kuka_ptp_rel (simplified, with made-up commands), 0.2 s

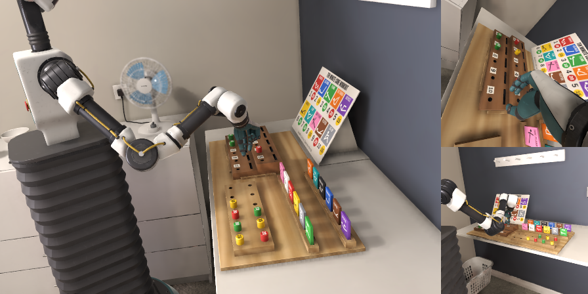R joints 26 33 92 55 -88 -36, 522 -357 1012, 1 -3 -100, 75 67 -1, 30, tips 15 24 124, 24 69 125, 7 69 126, -10 40 66, -21 39 59. Torso joints 457. Base. Camera -94 -1455 1574, 39 83 -39, 87 -47 -12

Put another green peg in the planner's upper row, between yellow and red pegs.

PTP_REL {A1 -0.92, A2 5.17, A3 -4.38, A4 6.16, A5 2.57, A6 -5.19}
